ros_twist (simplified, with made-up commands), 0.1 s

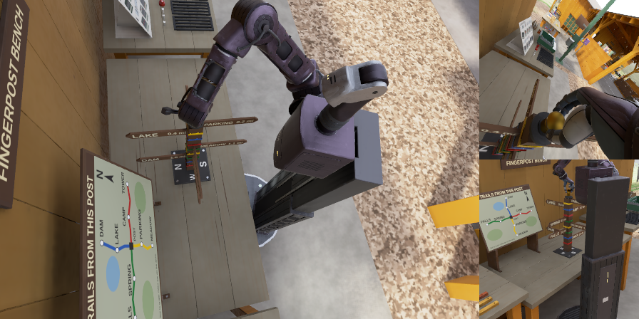R 404 -64 512, 0 0 -100, -8 -100 0, 26, tips 13 20 104, 20 58 105, 5 58 105, -9 36 48, -18 34 43. Base. Camera 349 396 1303, -13 -39 -91, -97 -15 20

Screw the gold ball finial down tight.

twist: {linear: {x: 0.000, y: 0.000, z: 0.000}, angular: {x: -0.04, y: -0.06, z: 0.43}}
gripper: {position: 0.026}
thumb: {thumb_x: 0.000, thumb_y: -0.032, thumb_z: 0.001}
index: {index_x: 0.000, index_y: 0.031, index_z: 0.000}
middle: {middle_x: 0.000, middle_y: 0.031, middle_z: 0.000}
ring: {ring_x: 0.000, ring_y: 0.000, ring_z: 0.000}
little: {little_x: 0.000, little_y: 0.000, little_z: 0.000}
cmd_vel: {linear: {x: 0.000, y: 0.000}, angular: {z: 0.00}}
